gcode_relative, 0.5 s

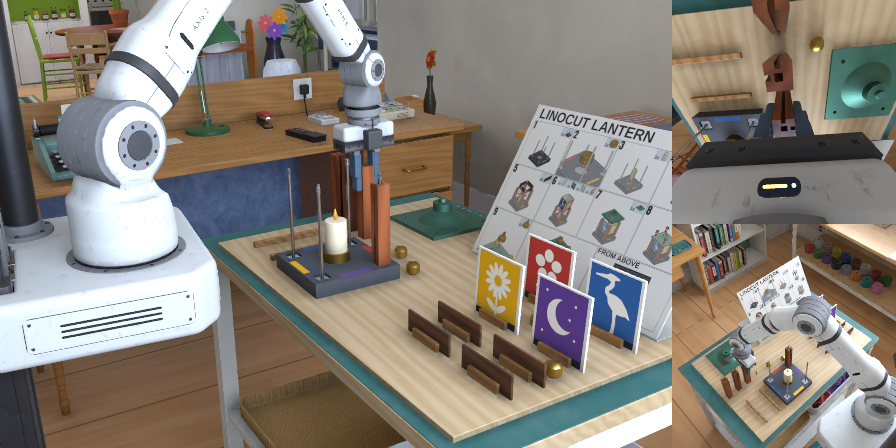R 551 277 943, 1 0 -100, 99 12 1, 25. Base. Camera -30 -1060 1368, 34 88 -33, 93 -37 -3

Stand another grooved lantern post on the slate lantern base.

G91 G1 X-1.2 Y-0.1 Z23.6 A0.0 B0.0 C0.0 S12.6
